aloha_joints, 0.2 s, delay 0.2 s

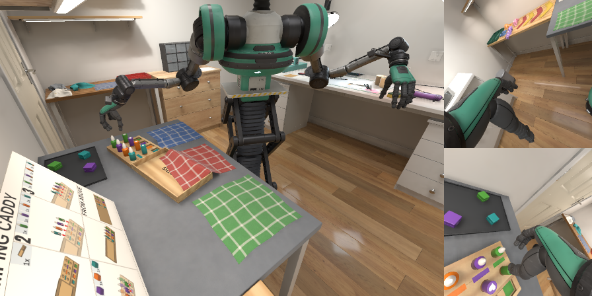R joints -41 12 67 116 11 -84 59, 14 -662 109, -6 1 -100, -32 -95 1, 40, tips 15 19 125, 23 74 125, 6 74 126, -10 40 66, -21 39 60. L joints -26 28 65 121 75 -97 -41, 240 503 221, 0 0 -100, -94 34 0, 96, tips 15 12 123, 21 -106 124, 4 -106 125, -13 -107 122, -28 -104 102. Torso joints 331. Base. Camera 940 -321 512, -84 14 -52, 18 98 -2
[-0.460, 0.495, 1.141, 2.113, 1.317, -1.697, -0.718, 1.00, 0.015, 0.012, 0.123, 0.021, -0.106, 0.124, 0.004, -0.106, 0.125, -0.013, -0.107, 0.122, -0.028, -0.104, 0.102, -0.724, 0.210, 1.163, 2.022, 0.193, -1.471, 1.031, 0.42, 0.015, 0.019, 0.125, 0.023, 0.074, 0.125, 0.006, 0.074, 0.126, -0.010, 0.040, 0.066, -0.021, 0.039, 0.060, 0.331, 0.000, 0.000, 0.000]

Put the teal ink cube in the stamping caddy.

[-0.460, 0.494, 1.141, 2.112, 1.317, -1.696, -0.719, 1.00, 0.015, 0.012, 0.123, 0.021, -0.106, 0.124, 0.004, -0.106, 0.125, -0.013, -0.107, 0.122, -0.028, -0.104, 0.102, -0.549, 0.491, 1.129, 1.652, 0.143, -1.497, 1.128, 0.41, 0.015, 0.019, 0.125, 0.023, 0.073, 0.125, 0.006, 0.074, 0.126, -0.010, 0.040, 0.066, -0.021, 0.039, 0.060, 0.331, 0.000, 0.000, 0.000]
